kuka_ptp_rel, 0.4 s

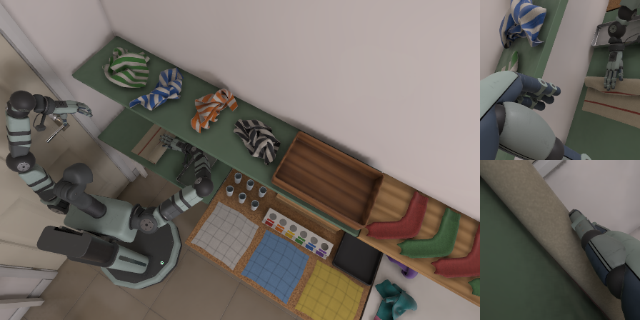R joints 129 49 23 99 -24 -33 -82, 521 -155 -10, 16 48 -86, 27 82 50, 24, tips 47 88 61, 22 120 82, 4 129 86, -15 119 84. L joints 170 13 38 43 -45 -104 22, 347 103 462, 6 5 -100, -66 76 0, 81, tips 13 10 103, 18 -89 104, 3 -90 105, -11 -90 102. Torso joints 437. Base. Camera -144 -602 1431, 42 3 -91, 19 -98 6

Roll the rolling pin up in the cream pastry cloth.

R: PTP_REL {A1 -1.85, A2 -2.60, A3 2.01, A4 -0.61, A5 -0.33, A6 2.24, A7 1.34}
R: GRIP(25.3)
R: SET_index({index_x 0.1, index_y 0.8, index_z -1.4})
R: SET_ring({ring_x 0.0, ring_y 4.2, ring_z -4.7})
L: PTP_REL {A1 -0.06, A2 -0.03, A3 0.01, A4 -0.07, A5 0.04, A6 -0.02, A7 -0.04}
